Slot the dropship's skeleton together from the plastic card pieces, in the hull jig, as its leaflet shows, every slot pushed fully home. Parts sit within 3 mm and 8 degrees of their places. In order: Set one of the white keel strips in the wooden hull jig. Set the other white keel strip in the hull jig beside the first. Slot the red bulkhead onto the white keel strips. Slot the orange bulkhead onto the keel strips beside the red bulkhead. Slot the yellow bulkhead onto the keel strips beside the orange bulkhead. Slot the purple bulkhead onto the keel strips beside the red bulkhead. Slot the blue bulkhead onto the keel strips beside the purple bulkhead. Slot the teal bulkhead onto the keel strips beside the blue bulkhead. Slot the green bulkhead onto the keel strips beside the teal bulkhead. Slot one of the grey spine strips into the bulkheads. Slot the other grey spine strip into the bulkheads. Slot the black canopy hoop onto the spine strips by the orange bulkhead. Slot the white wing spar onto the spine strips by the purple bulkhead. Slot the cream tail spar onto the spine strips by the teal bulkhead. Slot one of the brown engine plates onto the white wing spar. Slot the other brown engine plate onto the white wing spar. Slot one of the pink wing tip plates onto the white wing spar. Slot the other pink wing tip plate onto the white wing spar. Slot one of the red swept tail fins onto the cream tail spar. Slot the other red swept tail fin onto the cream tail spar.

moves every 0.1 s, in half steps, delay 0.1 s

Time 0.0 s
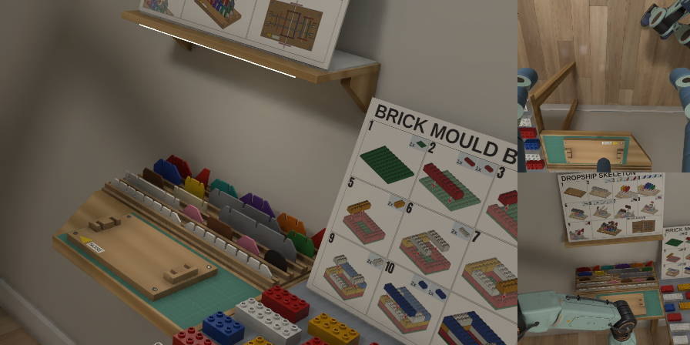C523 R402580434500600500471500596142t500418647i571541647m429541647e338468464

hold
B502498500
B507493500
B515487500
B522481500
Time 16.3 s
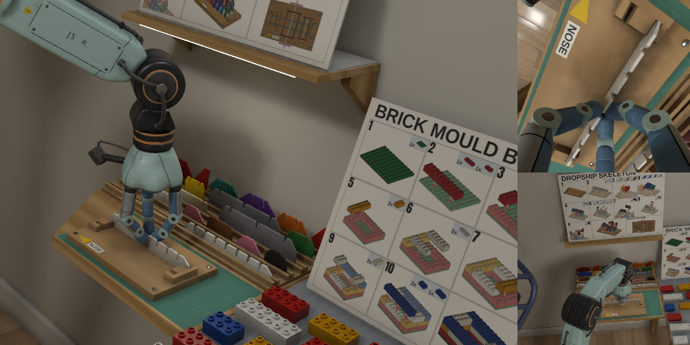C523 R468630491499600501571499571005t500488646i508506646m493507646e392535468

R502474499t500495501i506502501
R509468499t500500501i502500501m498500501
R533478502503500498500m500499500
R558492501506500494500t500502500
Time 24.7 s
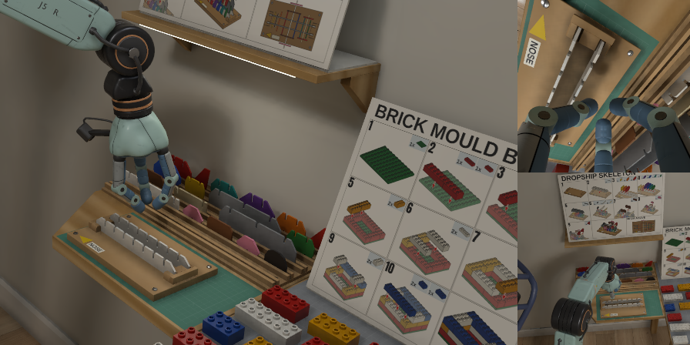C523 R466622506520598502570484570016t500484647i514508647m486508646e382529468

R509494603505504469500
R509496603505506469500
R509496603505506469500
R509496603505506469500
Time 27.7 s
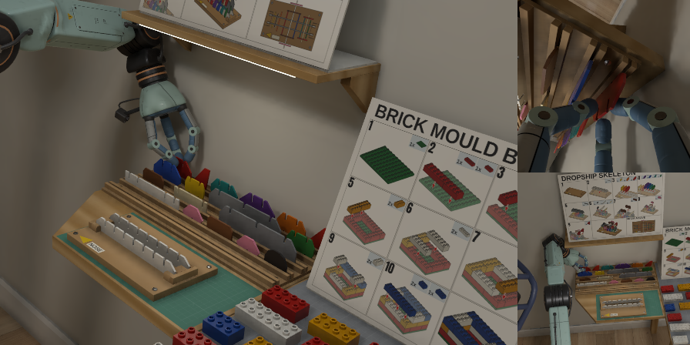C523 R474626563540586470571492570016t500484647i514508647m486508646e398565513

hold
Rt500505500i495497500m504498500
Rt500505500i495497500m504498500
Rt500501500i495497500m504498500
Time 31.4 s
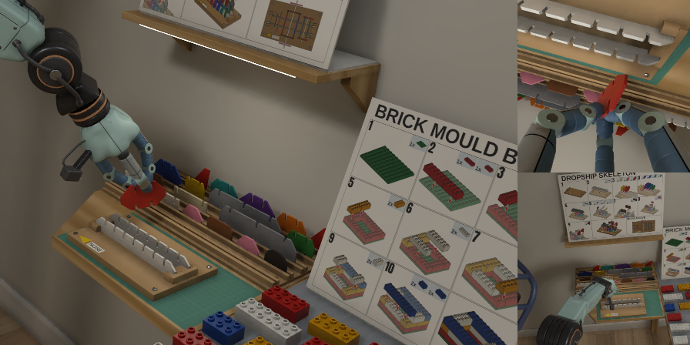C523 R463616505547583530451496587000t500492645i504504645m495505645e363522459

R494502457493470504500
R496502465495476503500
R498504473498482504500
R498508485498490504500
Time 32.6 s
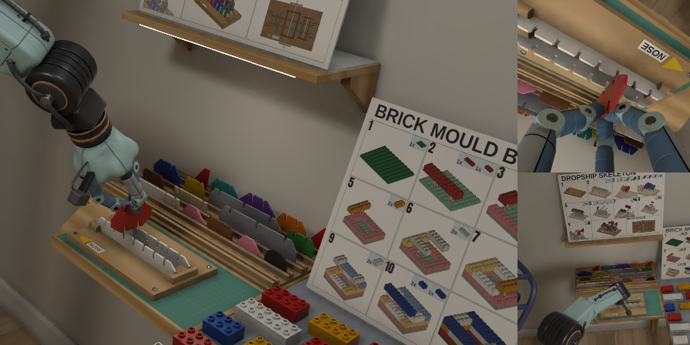C523 R461620494531588537429496570000t500492645i504504645m495505645e367523460

R500510500
R500510500
R500512500
R500514500
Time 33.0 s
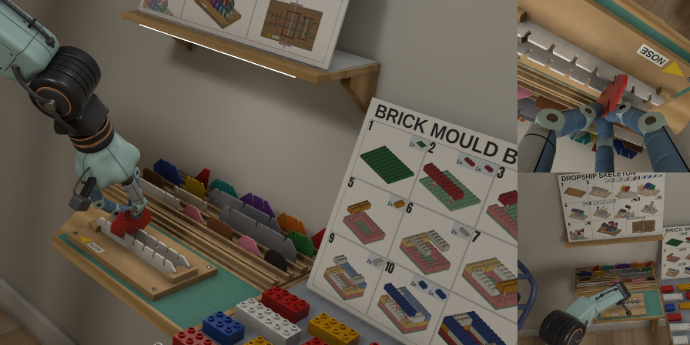C523 R461622494531588536429496570000t500492645i504504645m495505645e368524461

R500512500
R500512500
R500510500
R500510500
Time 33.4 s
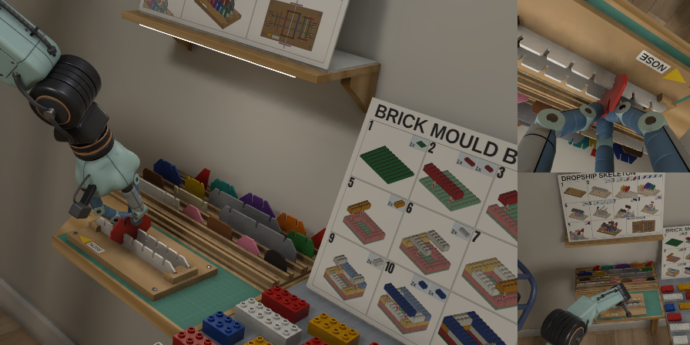C523 R461625494531588537429496570000t500492645i504504645m495505645e369524461

R500508500
R500506500
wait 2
R498504501t500519488i477485481m523486482
R498502501t500503499i495497498m504497498
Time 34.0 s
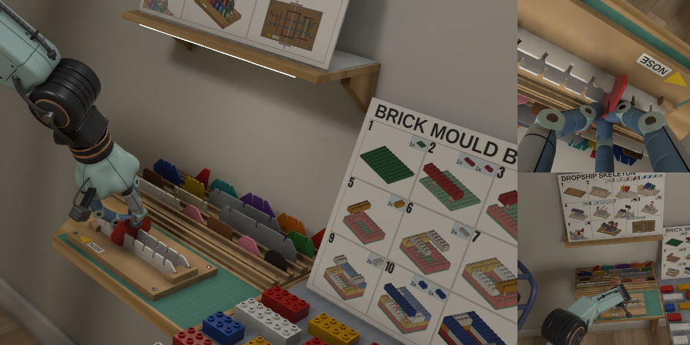C523 R461626494531588537429496570000t500492645i504504645m494505645e370524461

R500500500t500498500i501501500m499501500
R500498500t500497500i503502500m497502500
R500492500t500494499i507504499m495503499
R501482502t500493500i508503500m494502500
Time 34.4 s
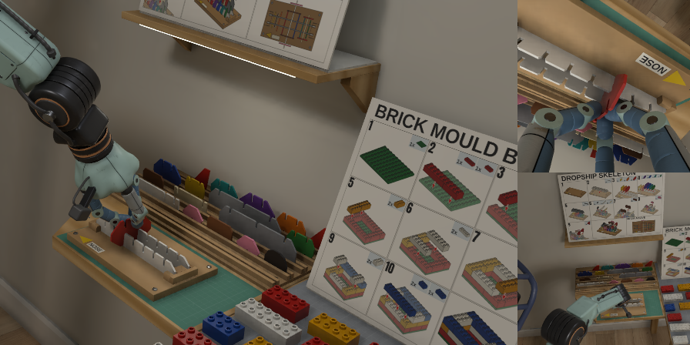C523 R461625494531588537429496570004t500489646i506506646m492506646e369524461

R503468501i507502501m495502501
R504460500500502500500t500499501i503500502m497500502
R515472505500510500500
R529488511502522499500
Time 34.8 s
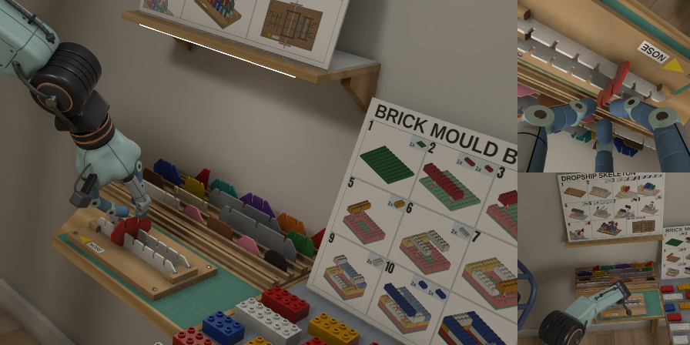C523 R461619494531588536429496571017t500482646i514508646m487508646e367523461

R543498514502530499500
R550500515504534500500
R551502517505536501500i501500500
R550502515505536501500
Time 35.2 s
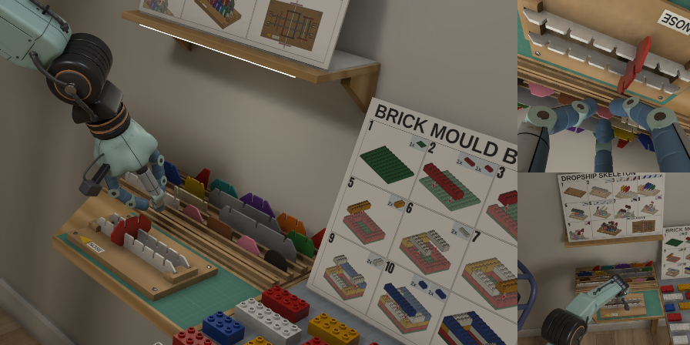C523 R470618496538587531445495583016t500484647i513508647m486508647e371524461

R550502515508536502500
R552504514511534503500
R552504514512534505500
R551502512513534506500
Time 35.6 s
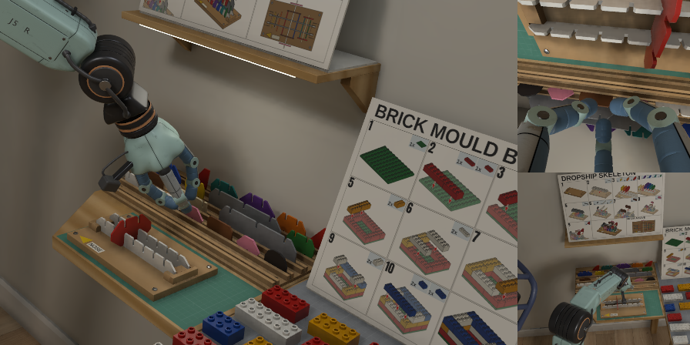C523 R481618499543587525469489594016t500484647i514508647m486508647e379527464

R551502512513534506500
R552504514516532507500
R552504514517532509500
R553502511518530508500
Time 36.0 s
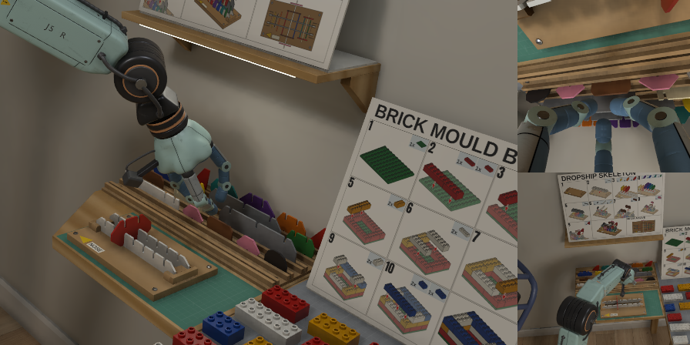C523 R492619502544587522494478597016t500484647i514508647m486508647e388532467

R550502510518528508500
R550502510521528509500
R550504510521528509500
R550504510524528509500
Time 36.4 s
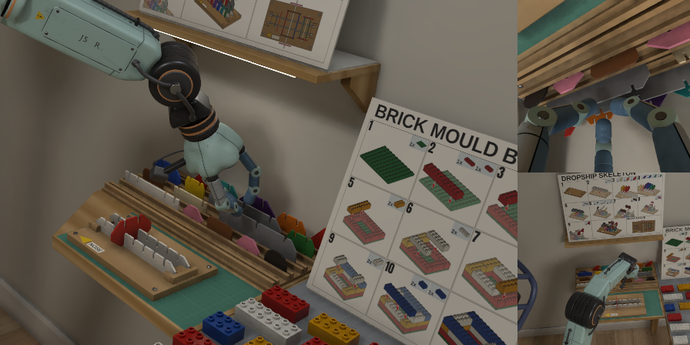C523 R503619504543587525517465592016t500484647i514508647m486508647e397538468

R548502511524526509500
R549502509524524509500
R549504509526522508500
R547504510526522508500
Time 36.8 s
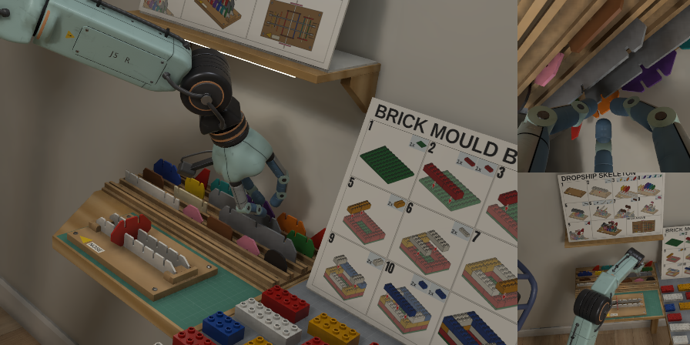C523 R516620507542585532540451578016t500484647i514508647m486508647e408547469

R543502507526520508500
R536502507523516508500
R529504506517512506500
R523504503514510504500
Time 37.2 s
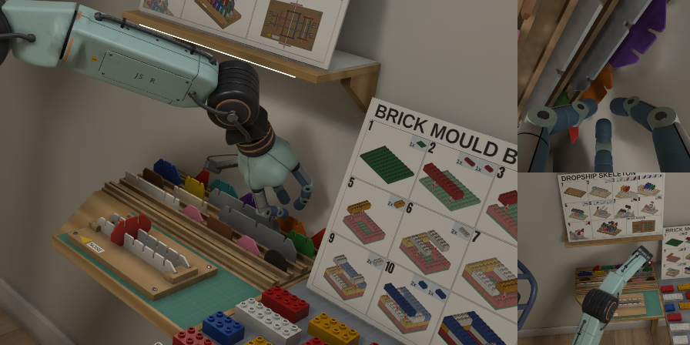C523 R524620509542581541553442562016t500484647i514508647m486508647e415555469

R514502501506506503500
R505504501
hold
R500500500500500500500
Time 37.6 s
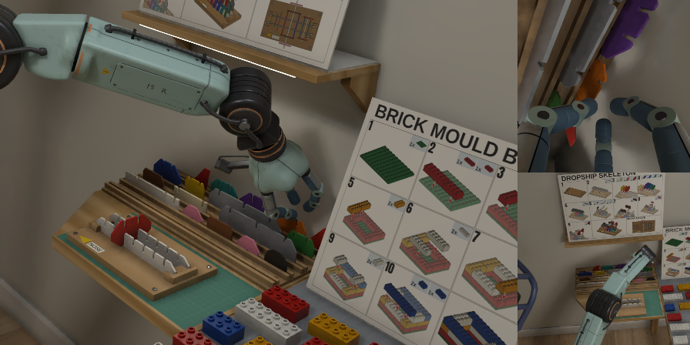C523 R527621510541581543557441557016t500484647i514508647m486508647e417557469

hold
hold
R500504500498500501500
R498508501496500505500
R499516503494500506500
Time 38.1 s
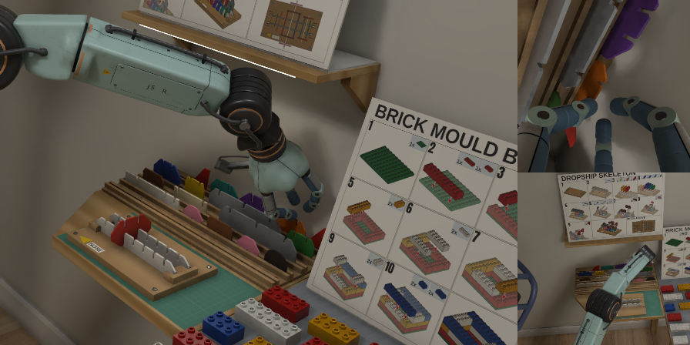C523 R527621510541581542557441557016t500484647i514508647m486508647e417557469

R501522502492500507500
R501520502492500507500
R499516503493500508500
R499512503494500506500
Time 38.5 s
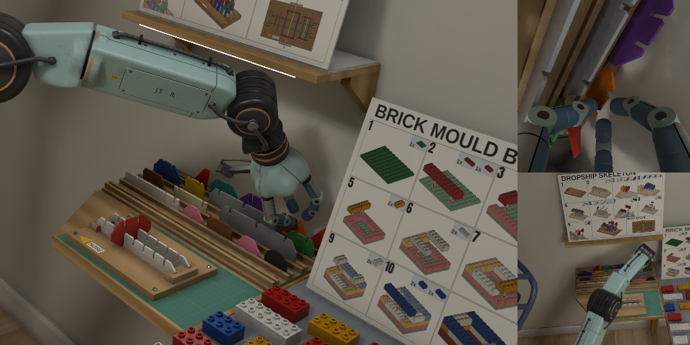C523 R527625510536585537560448561016t500484647i514508647m486508647e420562470

R501508502496500505500
R500504500
hold
hold
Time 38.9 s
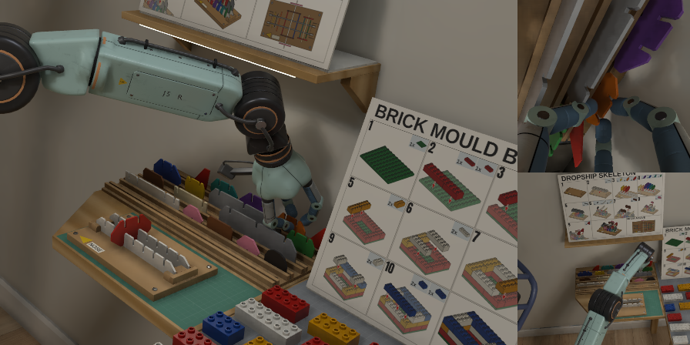C523 R527627510534587535562451562016t500484647i514508647m486508647e421564471

Rt500505500i495497500m505497500
hold
Rt500505500i495497500m505497500
Rt500501500i494497499m506497499
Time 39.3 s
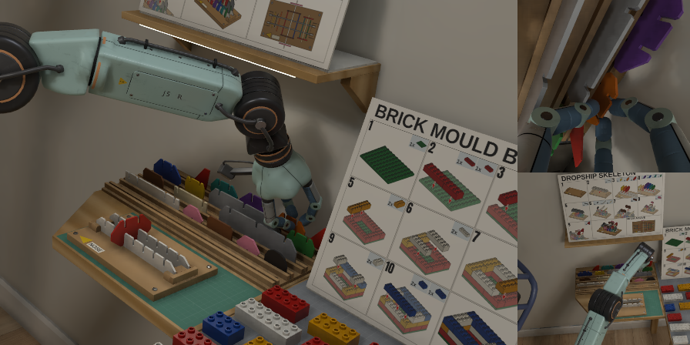C523 R527627510534587535562451562009t500487647i511506647m489506647e421564471

Rt500500499i494497499m506497499
Ri494496499m506496499
Rt500514493i485490489m515491489
Rt500526484i472483474m528483474
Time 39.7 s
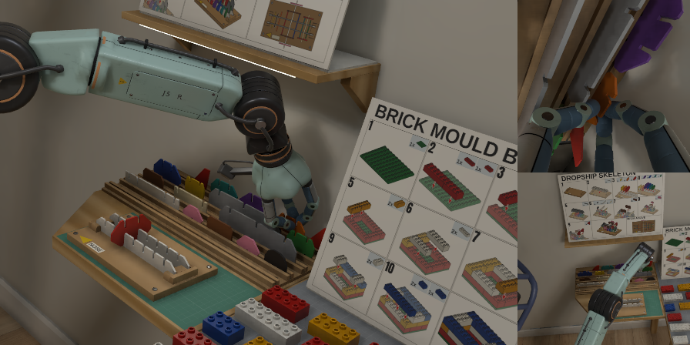C523 R527627510534587535562451562003t500486647i507504648m493504648e421564471

Rt500534476i464479460m536479460
R500496500502500496500
R500490500506500494500t500531478i465480462m534480462
R500484500508500491500
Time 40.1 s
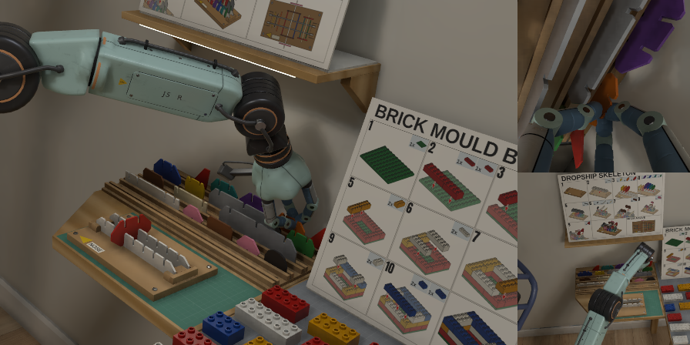C523 R527627510534587536561451562000t500490645i505503646m495503646e421563471

R497480499510502490500
R484470496511510496500
R465466492512518505500m534480464
R453460490509524511500i466480463
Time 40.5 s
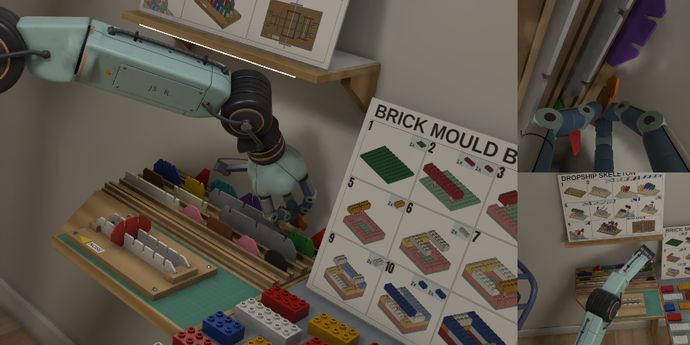C523 R525623510540583540561444556000t500490645i505503645m495503645e417557469

R448462491504526519500
R447474489501528522500
R447486489501530522500
R446492490500532521500
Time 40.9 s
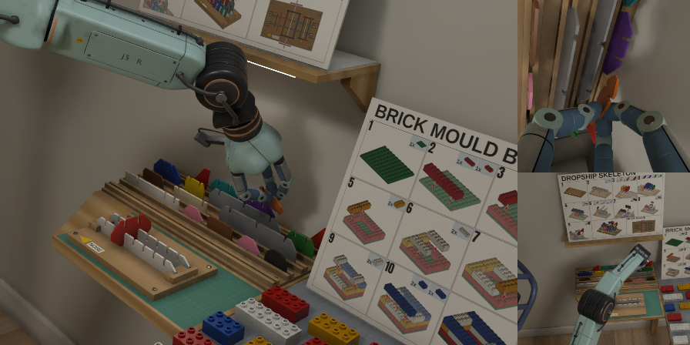C523 R514615507537585536576449540000t500490645i505503645m495503645e408547468

R446494490499532522500
R447494492498530520500
R447496492499532519500
R446496490498532517500
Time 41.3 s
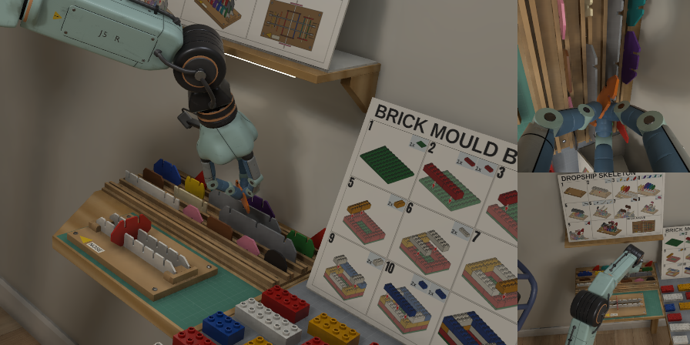C523 R501614505531591527591463518000t500490645i505503645m495503645e398539468

R447494489497532518500
R447494492497534518500
R447496492496534516500
R447496489496534514500
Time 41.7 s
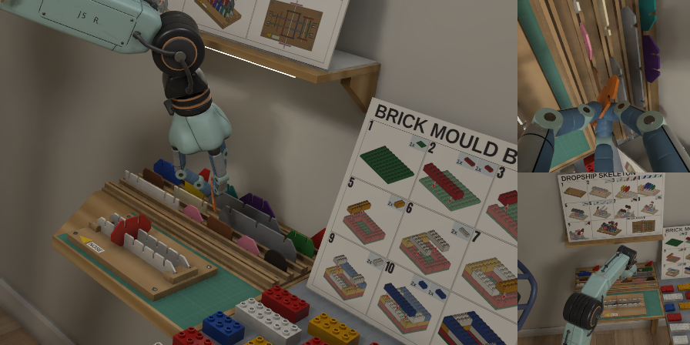C523 R489613502526595518597475494000t500490645i505503645m495503645e391534468

R446496490496534514500
R447496492495534515500
R448496491495534515500
R448494491495534512500
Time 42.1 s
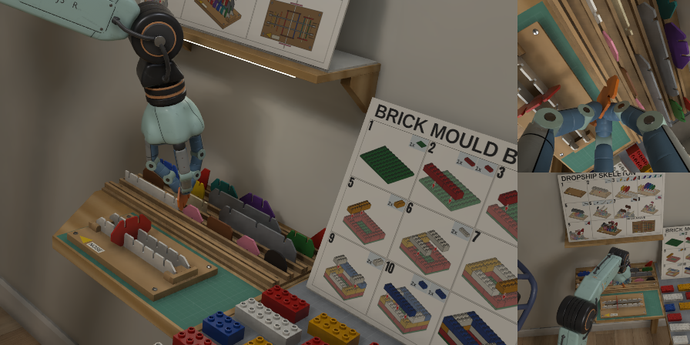C523 R479612500520597510595483473000t500490645i505503645m495503645e386531467

R448496491493534511500
R447498492492534509500
R448502491492534509500
R454512492493532508500
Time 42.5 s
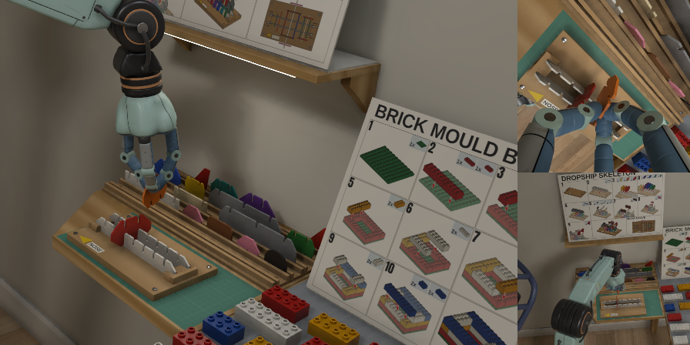C523 R466612497514599499584488447000t500490645i505503645m495503645e379528466

R459524494494528506500
R466526494494522506500
R473522497496518505500
R485520497
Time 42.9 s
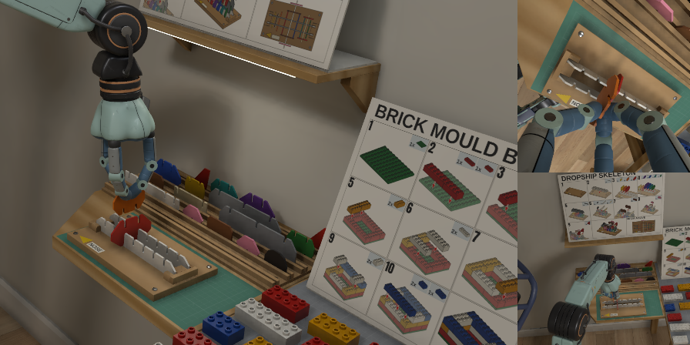C523 R458615496509599493574489434000t500490645i505503645m495503645e378527466

R495518499
R499512498
hold
R500500500500502500500
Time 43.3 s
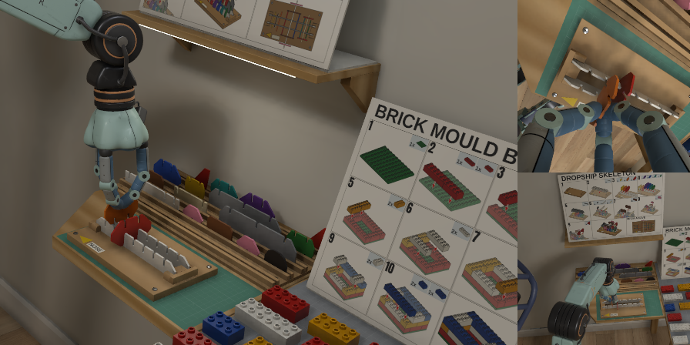C523 R456619495508599492571489431000t500490645i505503645m496503645e378527466

hold
hold
hold
R500504500503502501500
R503508501505506501500
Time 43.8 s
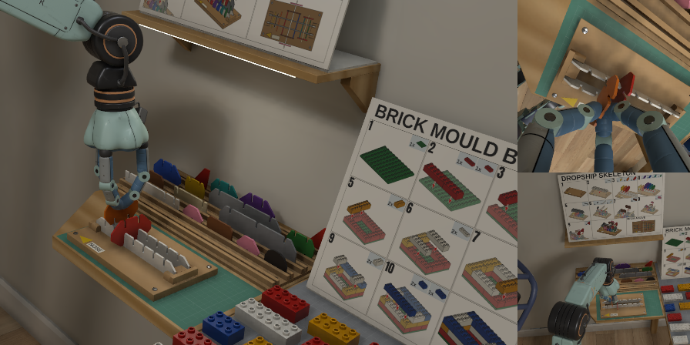C523 R456619495508599492571489430000t500490645i505503645m496503645e378527466

R502510499
R500510500
R500512500
R500512500
